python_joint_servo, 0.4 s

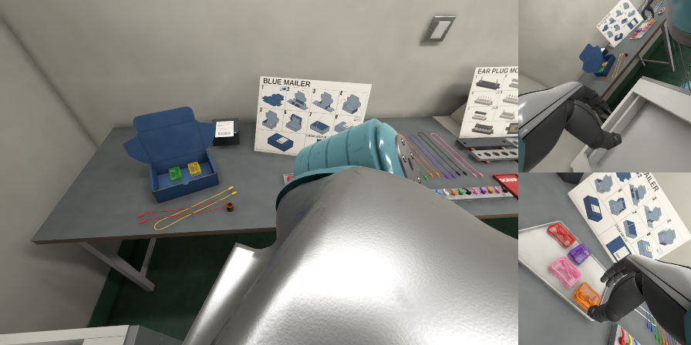R joints -37 -5 79 123 37 -67 -2, -1 -593 864, -10 -5 -99, 44 -90 0, 52, tips 15 13 124, 21 80 125, 4 81 125. L joints 66 49 -36 100 96 -92 -32, 467 229 1097, -2 0 -100, -24 97 1, 52, tips 15 -13 125, 21 -80 125, 4 -80 125. Torso joints 341. Base. Head -67 47. Camera 88 -74 1397, 27 -63 -73, -92 -39 0
right.servo_j([-0.650, -0.091, 1.386, 2.142, 0.651, -1.161, -0.028])
right.gripper.move(0.052)
right.move_thumb(0.015, 0.013, 0.124)
right.move_index(0.021, 0.080, 0.125)
right.move_middle(0.004, 0.081, 0.125)
left.servo_j([1.147, 0.853, -0.635, 1.741, 1.681, -1.603, -0.564])
left.gripper.move(0.052)
left.move_thumb(0.015, -0.013, 0.125)
left.move_index(0.021, -0.080, 0.125)
left.move_middle(0.004, -0.080, 0.125)
torso.move(0.341)
base.move(0.000, 0.000, 0.000)
head.move(-1.168, 0.812)

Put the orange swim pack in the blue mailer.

right.servo_j([-0.739, -0.074, 1.231, 2.049, 0.620, -0.977, 0.050])
left.servo_j([1.148, 0.853, -0.634, 1.741, 1.682, -1.604, -0.563])
left.move_thumb(0.015, -0.014, 0.125)
